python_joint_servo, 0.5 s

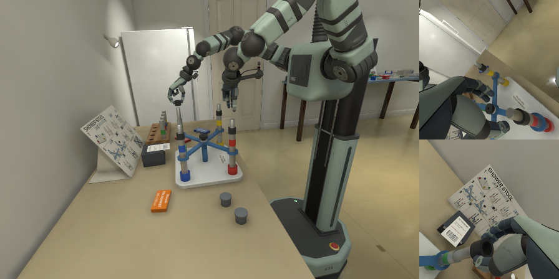R joints 121 19 45 73 44 -6 -29, 662 -180 305, -1 0 -100, 100 -3 -1, 25, tips 11 20 104, 20 57 105, 5 58 105, -9 36 47. L joints 144 13 10 104 -27 -39 -74, 457 93 322, -2 1 -100, 4 100 1, 45, tips 13 -10 104, 20 -69 105, 5 -68 105, -8 -33 55. Torso joints 752. Base. Camera 665 840 521, -14 -91 -40, -98 17 -5
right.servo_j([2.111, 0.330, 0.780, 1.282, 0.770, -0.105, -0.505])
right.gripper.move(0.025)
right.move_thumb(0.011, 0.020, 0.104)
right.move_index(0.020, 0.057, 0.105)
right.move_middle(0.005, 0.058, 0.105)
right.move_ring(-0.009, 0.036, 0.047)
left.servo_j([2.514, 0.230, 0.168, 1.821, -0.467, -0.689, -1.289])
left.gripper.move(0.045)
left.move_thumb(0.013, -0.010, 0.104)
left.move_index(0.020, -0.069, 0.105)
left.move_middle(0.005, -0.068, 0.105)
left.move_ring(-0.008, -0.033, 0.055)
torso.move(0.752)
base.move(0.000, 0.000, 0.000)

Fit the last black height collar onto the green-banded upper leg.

right.servo_j([2.092, 0.329, 0.786, 1.294, 0.771, -0.054, -0.507])
right.gripper.move(0.011)
right.move_thumb(0.013, 0.031, 0.102)
right.move_index(0.019, 0.053, 0.104)
right.move_middle(0.005, 0.053, 0.103)
left.move_thumb(0.012, -0.011, 0.104)
